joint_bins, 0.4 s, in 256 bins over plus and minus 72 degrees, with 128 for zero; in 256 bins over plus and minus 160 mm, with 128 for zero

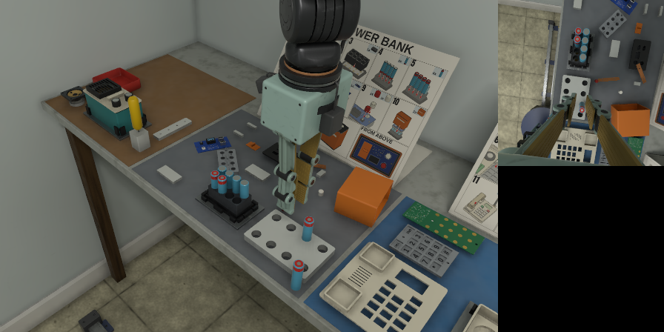R joints 33 33 119 1 27 -34, 585 -356 109, 2 0 -100, 0 -100 0, 26. Torso joints 150. Camera 261 115 643, 52 -57 -64, -73 -69 1

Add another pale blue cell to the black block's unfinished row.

132 127 133 128 124 124 38 128
